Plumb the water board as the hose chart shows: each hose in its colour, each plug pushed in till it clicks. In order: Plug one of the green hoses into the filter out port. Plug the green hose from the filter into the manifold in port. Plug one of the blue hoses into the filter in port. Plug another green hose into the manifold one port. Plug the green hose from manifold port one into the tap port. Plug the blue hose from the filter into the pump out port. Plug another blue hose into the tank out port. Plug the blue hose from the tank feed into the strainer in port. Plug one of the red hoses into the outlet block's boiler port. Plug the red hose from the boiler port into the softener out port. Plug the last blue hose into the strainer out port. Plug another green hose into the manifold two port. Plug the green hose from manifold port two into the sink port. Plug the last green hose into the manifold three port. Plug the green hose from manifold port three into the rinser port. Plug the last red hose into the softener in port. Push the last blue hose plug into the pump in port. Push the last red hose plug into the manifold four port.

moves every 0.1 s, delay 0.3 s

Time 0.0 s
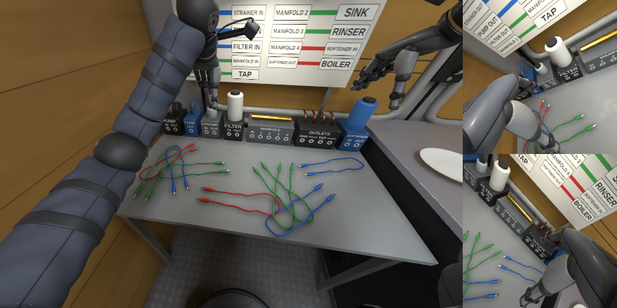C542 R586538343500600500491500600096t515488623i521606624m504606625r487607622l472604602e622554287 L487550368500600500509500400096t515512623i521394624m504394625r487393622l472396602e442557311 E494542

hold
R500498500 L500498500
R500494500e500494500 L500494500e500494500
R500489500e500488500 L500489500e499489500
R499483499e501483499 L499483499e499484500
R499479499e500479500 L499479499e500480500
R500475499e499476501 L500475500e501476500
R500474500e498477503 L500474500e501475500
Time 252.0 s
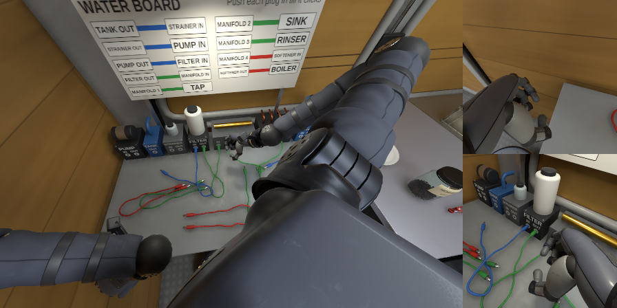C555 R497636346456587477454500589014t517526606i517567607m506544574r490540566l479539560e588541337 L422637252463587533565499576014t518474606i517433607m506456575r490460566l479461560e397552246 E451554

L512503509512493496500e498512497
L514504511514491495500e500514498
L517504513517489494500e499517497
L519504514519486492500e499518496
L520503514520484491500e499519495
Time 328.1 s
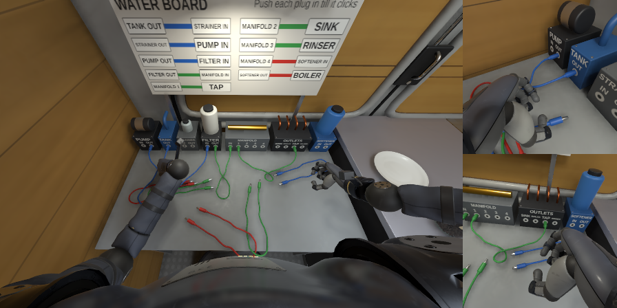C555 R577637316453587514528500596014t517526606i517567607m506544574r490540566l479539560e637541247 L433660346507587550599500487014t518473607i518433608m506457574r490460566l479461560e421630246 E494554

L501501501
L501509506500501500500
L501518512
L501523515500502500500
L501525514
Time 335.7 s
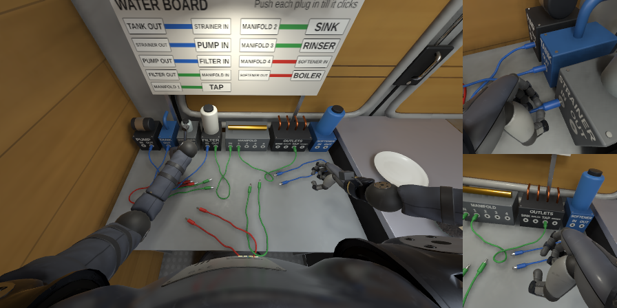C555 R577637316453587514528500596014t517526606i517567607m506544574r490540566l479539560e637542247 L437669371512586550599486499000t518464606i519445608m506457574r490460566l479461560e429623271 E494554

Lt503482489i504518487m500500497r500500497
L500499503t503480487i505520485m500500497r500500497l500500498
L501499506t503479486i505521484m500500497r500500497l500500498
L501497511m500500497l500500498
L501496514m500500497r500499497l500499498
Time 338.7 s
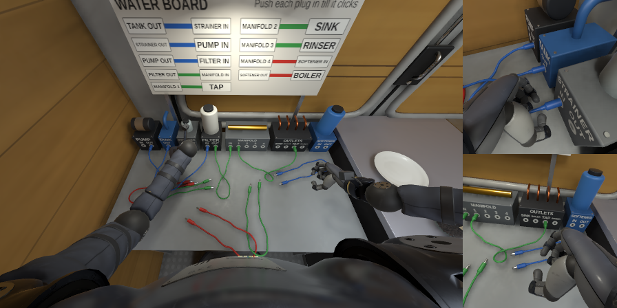C555 R577637316453587514528500596014t517526606i517567607m506544574r490540566l479539560e637542247 L437668371513586550599486498012t517472606i517434607m507457575r490460566l478461559e428623271 E494554

L497477470
L498483477e488502486
L499491488t500501500
L499497497
hold
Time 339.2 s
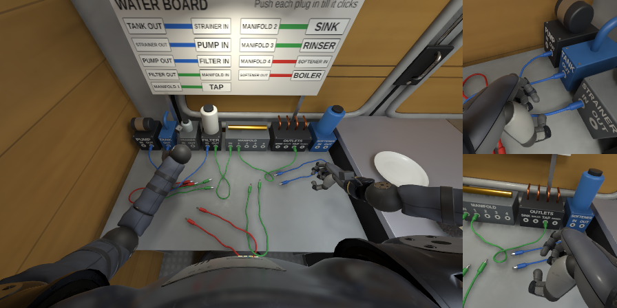C555 R577637316453587514528500596014t517526606i517567607m506544574r490540566l479539560e637542247 L435657356513586550599486498013t517473606i517433607m507457575r490460566l478461559e421626260 E494554

L500500500
hold
L498501497
L491503491500502500500
L482504483500505500500e484501476
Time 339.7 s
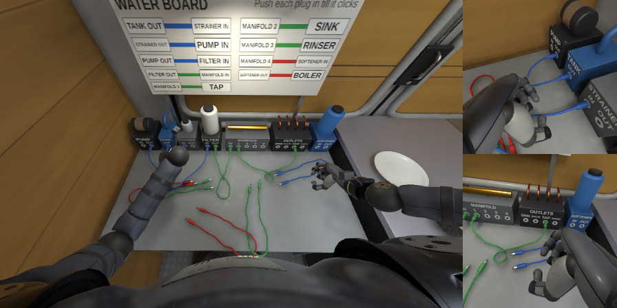C555 R577637316453587514528500596014t517526606i517567607m506544574r490540566l479539560e637542247 L435654353513586550599486498014t517473606i517433608m507457575r490460566l478461559e419626258 E494554

L474502474500508500500e477500465
L470498467500511501500e471497456
L470492464501513503500e468492452
L474486463502515504500e467486451
L481481465502516505500e468481454
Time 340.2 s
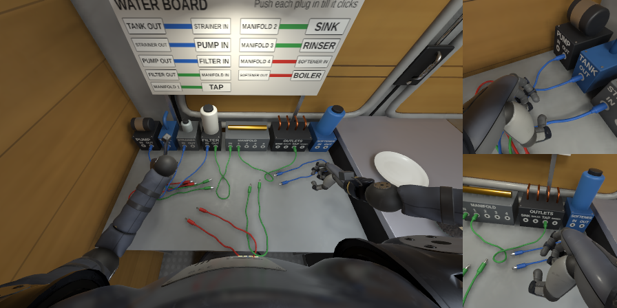C555 R577637316453587514528500596014t517526606i517567607m506544574r490540566l479539560e637542247 L424655342518586548598487487014t517473606i517433608m507457575r490460566l478461559e409626243 E494554

L489478469502516506500e471478461
L495479475502515506500e476479469
L499483482501512504500e483483478
L501489490500508502500e490489488
L501495496
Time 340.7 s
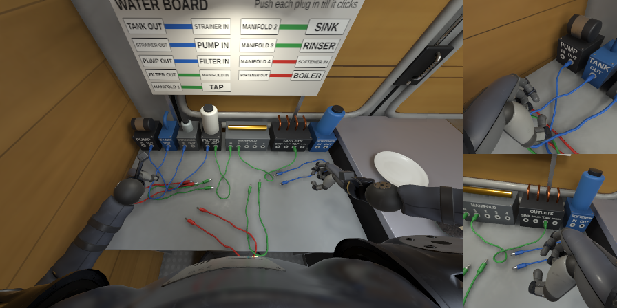C555 R577637316453587514528500596014t517526606i517567607m506544574r490540566l479539560e637542247 L415646325523586545592497461014t517473606i517433608m507457575r490460566l478461559e394619223 E494554

L500500499500501501500
hold
hold
R487505497
R473511494500499500500
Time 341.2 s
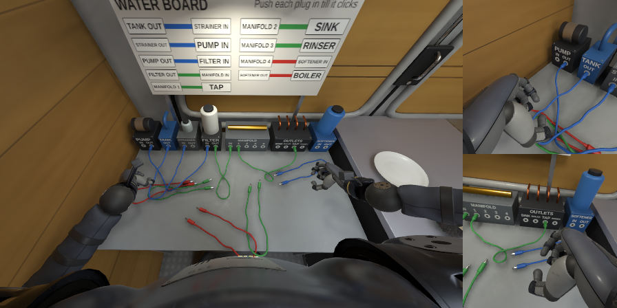C555 R577637316453587514528500596014t517526606i517567607m506544574r490540566l479539560e637542247 L416642321524587543587500451014t517473606i517433608m507457575r490460566l478461559e389613216 E494554

R461517491500498500500
R452521489
R448522487500498500500
R450521487
R460517489500499500500
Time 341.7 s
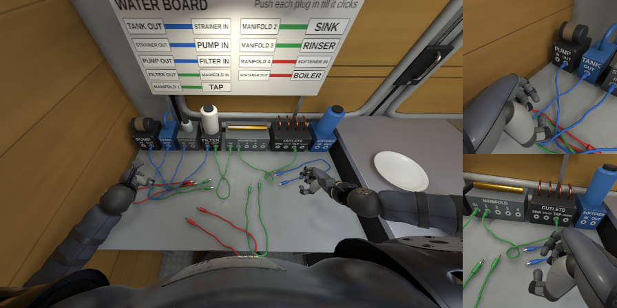C555 R561644312452587513526500597014t517526606i517567607m506544574r490540566l479539560e637558252 L416642321524587543587500451014t517473606i517433608m507457575r490460566l478461559e389613216 E494554

R472511493500499500500
R486506497
R496502499
hold
hold
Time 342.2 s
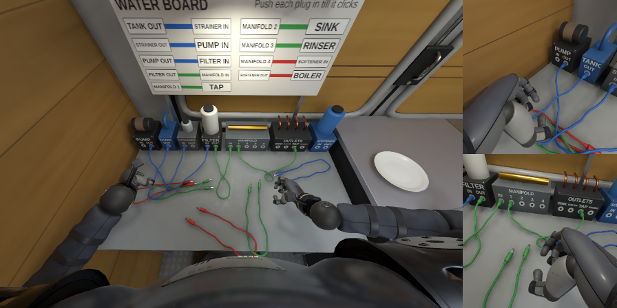C555 R542652308452587512524500597014t517526606i517567607m506544574r490540566l479539560e632580257 L416642321524587543587500451014t517473606i517433608m507457575r490460566l478461559e389613216 E494554

hold
B500500498
R500500500 B500500489
B500500472
L501499501 B500500455
R502500499 L502499501 B500500445
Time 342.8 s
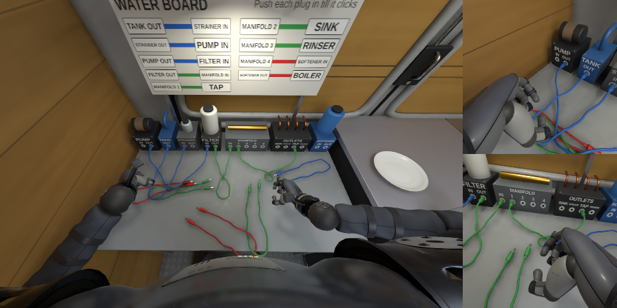C555 R542652308452587512524500597014t517526606i517567607m506544574r490540566l479539560e631581257 L416642321524587544587500451014t517473606i517433608m507457575r490460566l478461559e390613216 E494554

B500500444
B500500451
B500500464
B500500483
R499500501 L499500499
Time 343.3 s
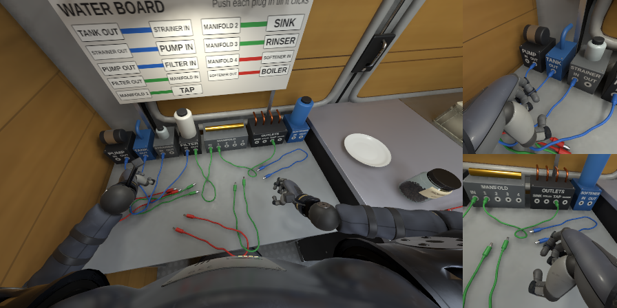C555 R542652307452587512524500597014t517526606i517567607m506544574r490540566l479539560e631581257 L416642321524587544587500451014t517473606i517433608m507457575r490460566l478461559e389614217 E494554

R498500501
L499500500
hold
hold
hold
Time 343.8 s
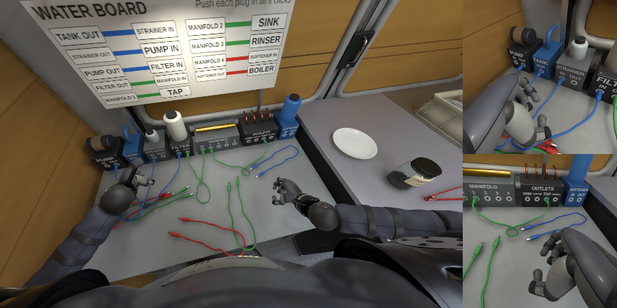C555 R542652308452587512524500597014t517526606i517567607m506544574r490540566l479539560e631581257 L416642321524587544587500451014t517473606i517433608m507457575r490460566l478461559e390613216 E494554

R499501500
R496503500499501501500
R492505500498502502500
R486508499498502502500e492516507
R480512498497503503500e487521511
R474514498496503503500e483525514
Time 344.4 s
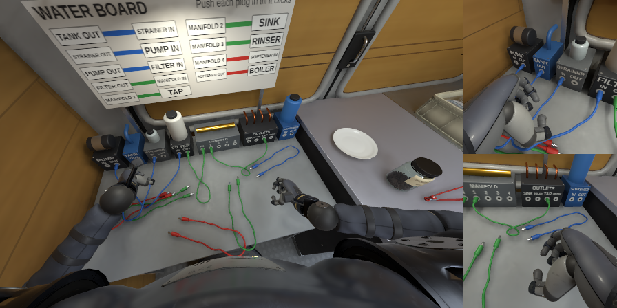C555 R541653308452587511524501597014t517526606i517567607m506544574r490540566l479539560e631582258 L416642321524587544587500451014t517473606i517433608m507457575r490460566l478461559e389613216 E494554

R468515497496503504500e479529516
R462514496495502504500e474531519
R457514494495502503500e469531522
R453513492495501502500e463530525
R449510490496499502500e459527527
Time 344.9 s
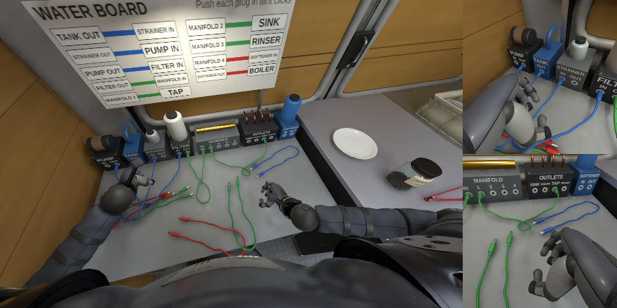C555 R528659307447584509529508595014t517526606i517567607m506544574r490540566l479539560e623594264 L416642321524587543587500451014t517473606i517433608m507457575r490460566l478461559e389613216 E494554

R448507488497498501500e455524529
R447505486498497500500e451520530
R448502485499496499500e448515529
R451499485501495498500e447509527
R455497485503495497500e448505525
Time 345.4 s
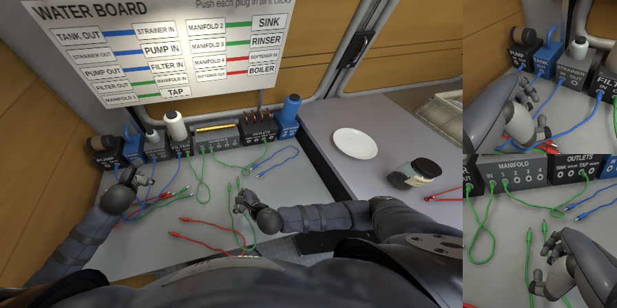C555 R502665302443582502529517594014t517526606i517567607m506544574r490540566l479539560e601610278 L416642321524587543587500451014t517473606i517433608m507457575r490460566l478461559e389613216 E494554

R459495485504495497500e449501522
R464494486504495497500e452497519
R469493488505495497500e456494516
R474493490506496498500e461493513
R479494491505497498500e467493509
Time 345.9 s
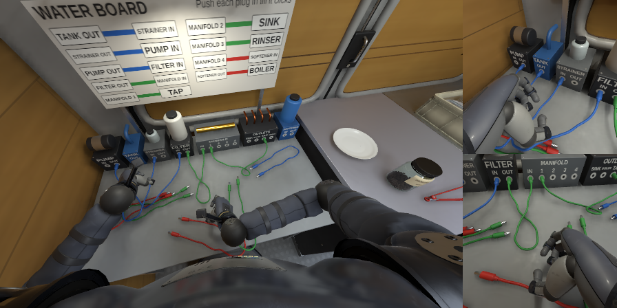C555 R476665293446584500521513597014t517526606i517567607m506544574r490540566l479539560e573615292 L416642321524587543587500451014t517473606i517433608m507457575r490460566l478461559e390613216 E494554

R484494493504497498500e474494507
R488495496504497499500e481495505
R493497498503499499500e488497502
Re495498501
hold
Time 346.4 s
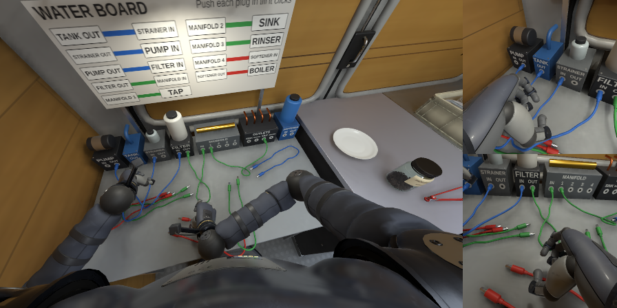C555 R462662288450586505514503599014t517526606i517567607m506544574r490540566l479539560e553612299 L416642321524587544587500451014t517473606i517433608m507457575r490460566l478461559e390613216 E494554

hold
R499501500
R493509500e499508491
R487518501e498516483
R485523501e498520477
R486525501500501500500e496517478
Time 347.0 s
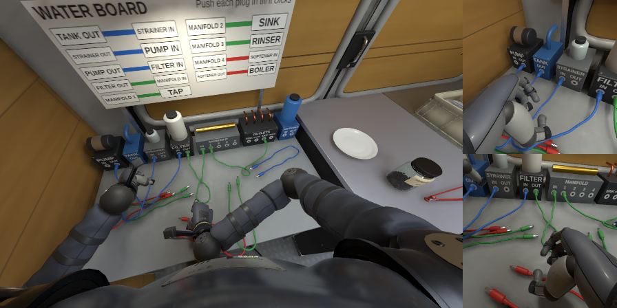C555 R460661288451587507513500599014t517526606i517567607m506544574r490540566l479539560e549611299 L416642321524587544587500451014t517473606i517433608m507457575r490460566l478461559e389613216 E494554

R491523500e495510486
R496519500e497505492
R499516500e499503495
R500514500e499503496
R500508499
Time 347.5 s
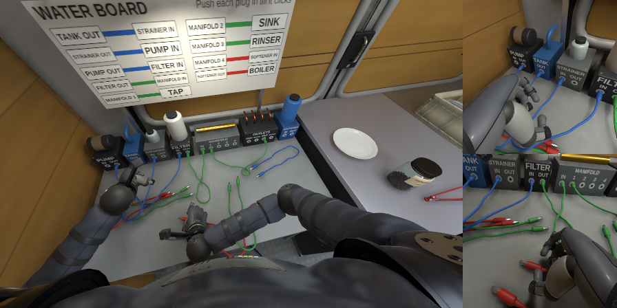C555 R453674289451587507514500599014t517526606i517567607m506544574r490540566l479539560e547619289 L416642321524587544587500451014t517473606i517433608m507457575r490460566l478461559e390613217 E494554

hold
R500501500t500504501i500497501
Ri500496501
Ri500495500
Rt500503500i501495500
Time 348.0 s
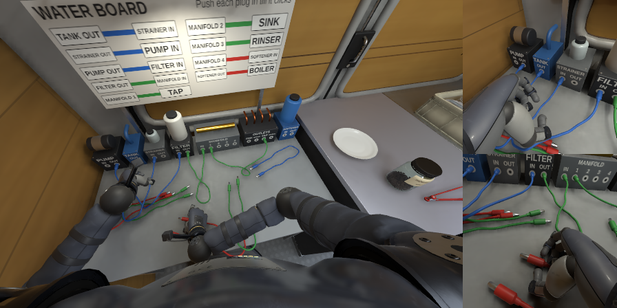C555 R453679289451587507514500599014t517527606i517567607m506544574r490540566l479539560e546620288 L416642321524587544587500451014t517473606i517433608m507457575r490460566l478461559e389613217 E494554

Ri501495500
Rt500502500i501495500
Rt499503500i500495500
Rt500501499i500498499r500500499l500500499
Rt500506498i501494497m500500498r500500497l500500498
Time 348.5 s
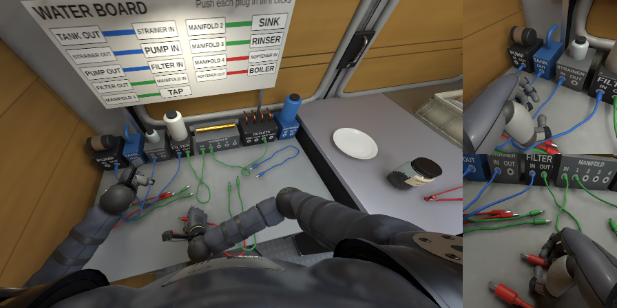C555 R453679289451587507514500599006t518531606i518560608m506544574r490540566l479539560e546620288 L416642321524587544587500451014t517473606i517433608m507457575r490460566l478461559e389613217 E494554

Rt501510496i502491495m500500497l501500497
Rt501510496i502490495m500500497r500500497
Rm500500497r500500497l501501497
Rm500500497r500500497 L500501500499502500500
Rm500500497r500500497l500500498 L501504500497506500500e499498498
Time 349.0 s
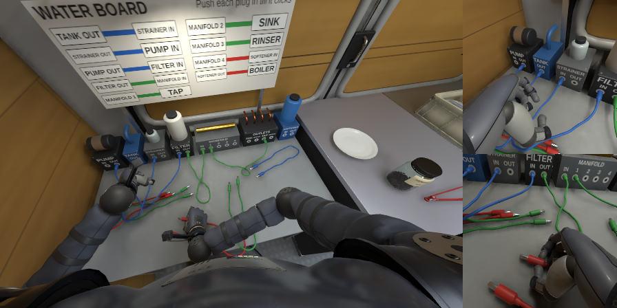C555 R453679289451587507514500599003t518533606i519558608m506544572r490540564l479539558e546620288 L416642321524587544587500451014t517473606i517433608m507457575r490460566l478461559e389613216 E494554

Rm500500497r500500497l500500498 L502507499496512500500e500498495
Rt500508496i501491496m500500497l500500498 L502508498495517499500e498496492
Rt500509496i501490495m500500497r500501497l500501498 L501506498495520499500e496494492
Rm500500497l500501498 L500503500498522498500e495493492
Rm500501498 L499499501501521498500e495493491
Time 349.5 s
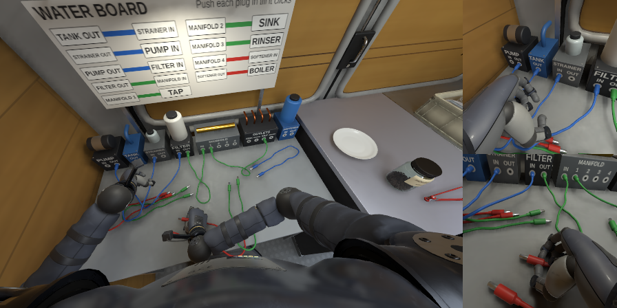C555 R453679289451587507514500599002t518533606i519558608m506544567r490540559l479540554e546620288 L417644320530589536580497440014t517473606i517433608m507457575r490460566l478461559e389612215 E494554

Rm500501498r499501499l500501499 L497494501504519499500e496493491
L496492502505515499500e497494492
L496492502505511499500e498496494
Rr500502499 L497495502504506500500
L499498501
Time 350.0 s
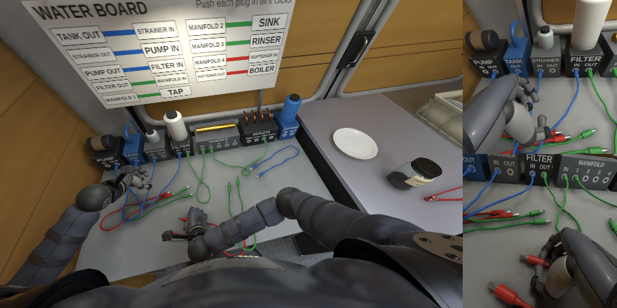C555 R453679289451587507514500599003t518533606i518557608m506545563r490541557l478541551e546620288 L417645320542588522554496416014t517473606i517433608m507457575r490460566l478461559e387609211 E494554

hold
hold
R501487500
R501472500t501512494i502488493
R500460501499500501500t501509496i502490495e502491513
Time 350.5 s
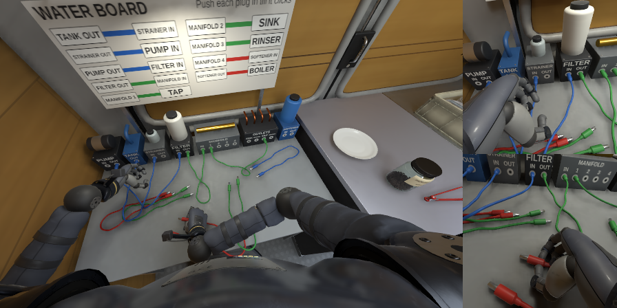C555 R453679289451587507514500599003t518533606i518557608m506545563r490543556l478542551e546620288 L415642321544587523545500411014t517473606i517433608m507457575r490460566l478461559e386608209 E494554

R500454502499500502500t501510495i502489494e501488516
R500448503498500502500t501511494i502488493e501488515
R501445504497500502500t501513493i503487492e500488515
R501442506495500504500e500487515
R501440506494501505500e498486514
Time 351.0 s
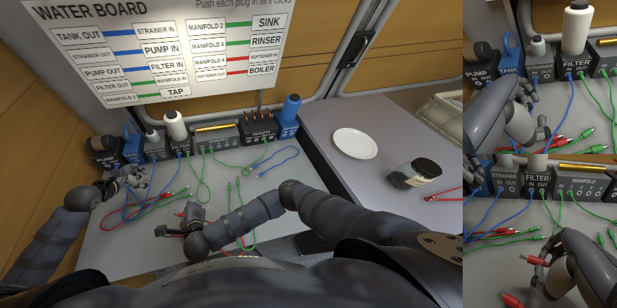C555 R453656289449586505514502599003t518534606i518558608m506545563r490543556l478542551e547615294 L416642321544587523545500411014t517473606i517433608m507457575r490460566l478461559e386608209 E494554

R501439507494501505500e495486513
R500438507494500505500e491486512
R500438507494500505500e488485512
R501439507494501504500e485476517
R501439507494501504500e486459528
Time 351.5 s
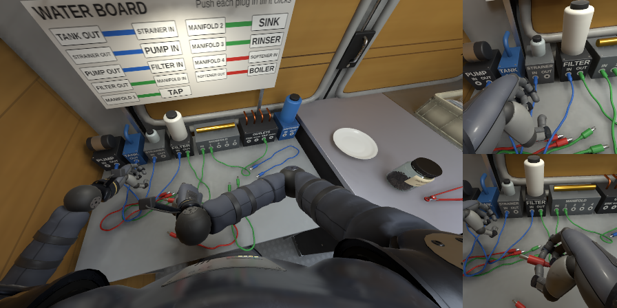C555 R453626292442582498515513598002t517534606i518558608m506545563r490543556l478542551e547609300 L415642321544587523545500411014t517473606i517433608m507457575r490460566l478461559e386608209 E494554

R500438507494500505500e491444534
R500438507494500505500e496436532
R501439506494501505500e502431528
R501439506494501505500e507428522
R502438506494501504500e512426515
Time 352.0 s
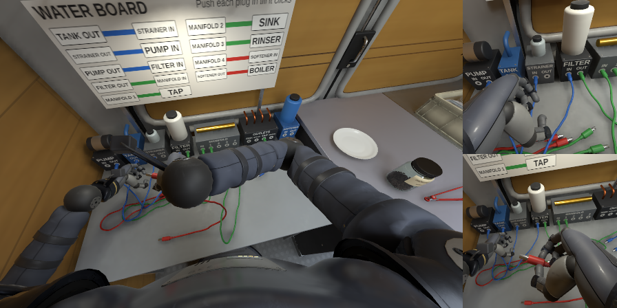C555 R454592296435575489514525596002t517534606i518558608m506545563r490543556l478542551e540591313 L416642321544587523545500411014t517473606i517433608m507457575r490460566l478461559e386608209 E494554

R502438507493501504500e518426508 Le500499500
R501439507493501505500e524427501
R501438507494501505500e524430493
R504441508494502504500e520446490
R515460513496506503500e525464491
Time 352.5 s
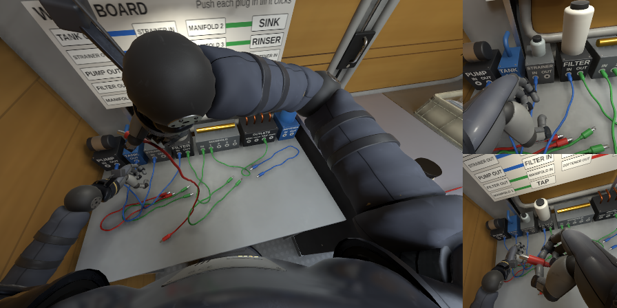C555 R454557299428568483513537592002t517534606i518558608m506545563r490543556l478542551e545551323 L416642321544587523545500411014t517473606i517433608m507457575r490460566l478461559e386608209 E494554

R525484520500509501500e531481494
R531514523503511498500t502510495i503488493e531500499
R533538523504512496500t501506498i501492496e528514502
R533548521505511495500t501505498i498493496
R532549520505511494500t502505497
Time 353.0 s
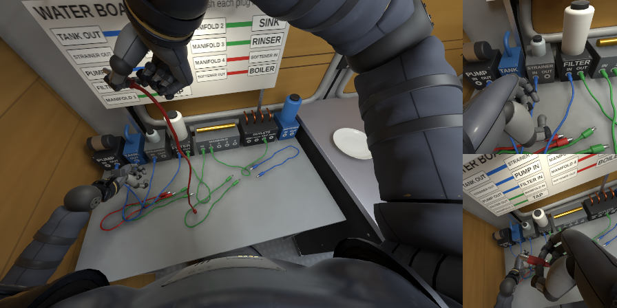C555 R461537307423563488521543588002t517534606i519558608m506545563r490543556l478542551e559525319 L416642321545587523545500411014t517473606i517433608m507457575r490460566l478461559e386608210 E494554

R531548519505512493500t502507496i500492496
R531548519505512493500t502508495i502491495
R531548520505512493500t501510495i502490495e518519500
R531548521504512493500t501511494i502489493e515517498
R531548520503512493500t501512494i502487493e515525499
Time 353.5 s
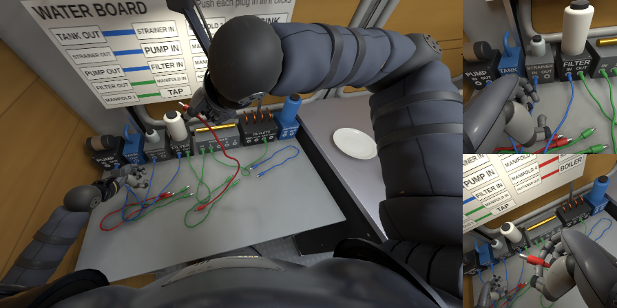C555 R479563319430571510544531584003t518533607i518557608m506545563r490543556l478542551e573535320 L416642321544587523545500411014t517473606i517433608m507457575r490460566l478461559e386608209 E494554

R531548520503512493500t502513493e514531499
R531548520503512492500i502487493e512527498
R531548520503512492500e509522497 Le500502500
R531548521502513492500e508523496
R531548521502513492500e505522496
